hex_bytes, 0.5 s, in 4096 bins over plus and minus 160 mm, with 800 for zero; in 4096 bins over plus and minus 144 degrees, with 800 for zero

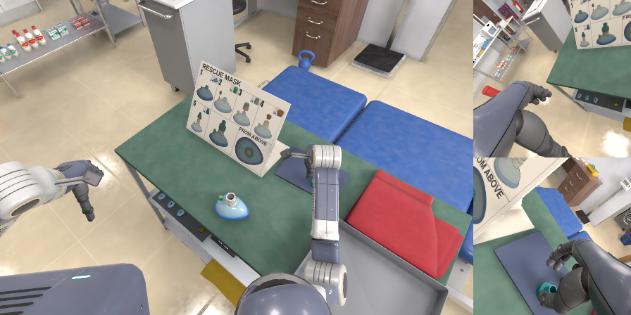R 209 782 550, 0 100 0, 19 0 98, 42, tips 15 18 124, 24 75 125, 6 75 125, -10 40 66, -22 39 60. L -365 557 336, 0 100 0, 16 0 -99, 96, tips 15 12 123, 21 -106 124, 4 -106 125, -13 -107 122, -28 -104 102. Base. Camera 888, -4 79 61, 100 5 0

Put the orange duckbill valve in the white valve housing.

3EFA578A18067FF7FF8E58008008008008008008008008008008008008008008008067FF7FF800800800000800800800800800800800800800800800800800800800800800800
